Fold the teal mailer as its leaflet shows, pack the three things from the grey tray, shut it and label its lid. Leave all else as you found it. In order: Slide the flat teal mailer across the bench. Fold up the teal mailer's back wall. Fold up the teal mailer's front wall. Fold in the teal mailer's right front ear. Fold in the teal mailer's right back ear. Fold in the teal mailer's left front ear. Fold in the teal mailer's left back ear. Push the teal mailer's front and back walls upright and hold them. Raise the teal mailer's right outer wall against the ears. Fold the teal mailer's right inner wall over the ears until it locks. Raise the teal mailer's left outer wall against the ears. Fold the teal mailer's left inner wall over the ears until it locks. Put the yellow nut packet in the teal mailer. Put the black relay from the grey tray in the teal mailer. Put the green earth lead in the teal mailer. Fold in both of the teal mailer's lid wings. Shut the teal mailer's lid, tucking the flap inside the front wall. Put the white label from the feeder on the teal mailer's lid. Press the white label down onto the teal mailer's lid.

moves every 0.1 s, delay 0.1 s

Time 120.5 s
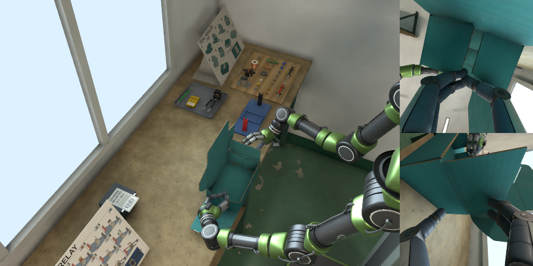C548 R553836528416523451479403490077t500453645i512547647m488546647e650787489 L521840469549520585413521545000t500500638i512494642m488493642e580783385

L501505500t500493497i500509497m500509497
hold
Lt500493497i500510496m500510496
hold
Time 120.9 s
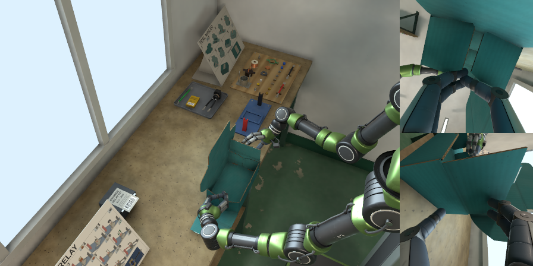C548 R553836528416523451479403490077t500453645i512547647m488546647e650787489 L521840469549520585413522545000t500498638i512495644m488494643e579783386

Ri500499500 Lt500493497
Li500510496m500510496
R496500496503497500500 Lt500493496i500511495
R490501491508492501500 Lt500492496m500511495
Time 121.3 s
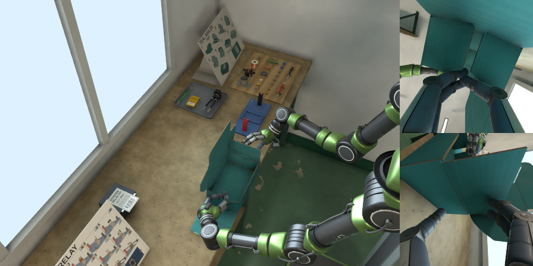C548 R553836528416523451479403490077t500453645i512546647m488546647e650787489 L521840469549520585413522545000t500497639i512495644m488494644e579783386

R485502487512488502500
R483503485514486502500
R486503486515489500500 Lm500511495
R490502488516494496500 Li500512495
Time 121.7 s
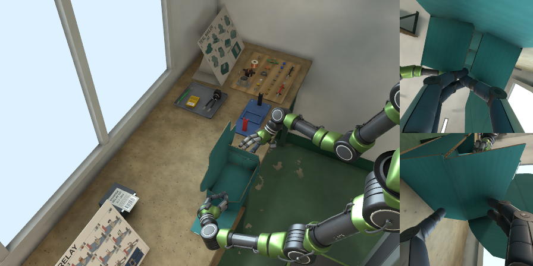C548 R549837524422527444483404477077t500453645i512546646m488546647e647786490 L521840469549520585413522545000t500497639i512495644m488494644e579783386

R494501490517498493500
R495501491517500492500t500502500i500498500m500498500 Lm500512495
R496502492517500491500t500504500i500497500m500497500 Lt500492495
R496503492517500492500t500509500i500493500m500494500
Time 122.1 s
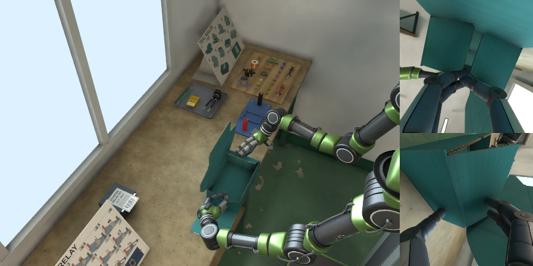C548 R546838521427543447479412458076t500453645i512546646m488546647e647787486 L521840469549520585413522545000t500497639i512495644m488494644e579783386

R497503493517500492500t500513499i500490500m500491499 Lt500491495
R497504493516500492500t500506500i500495500m500497500
R497504493516500492500t500503500
R497505493516500492500i500498500 Li500512494
